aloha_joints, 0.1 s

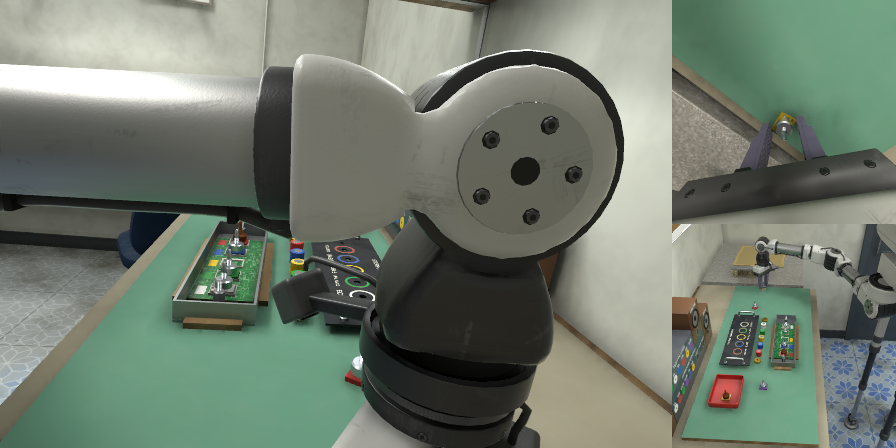R joints 79 97 -89 61 -84 94 -154, 674 -486 38, 0 0 -100, 69 72 0, 35. Torso joints 571. Base. Camera 579 -616 272, 29 92 -27, 95 -27 12
[1.379, 1.685, -1.556, 1.067, -1.474, 1.642, -2.683, 0.32, 0.571, 0.000, 0.000, 0.000]

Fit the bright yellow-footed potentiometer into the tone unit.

[1.378, 1.685, -1.557, 1.066, -1.474, 1.642, -2.675, 0.00, 0.571, 0.000, 0.000, 0.000]
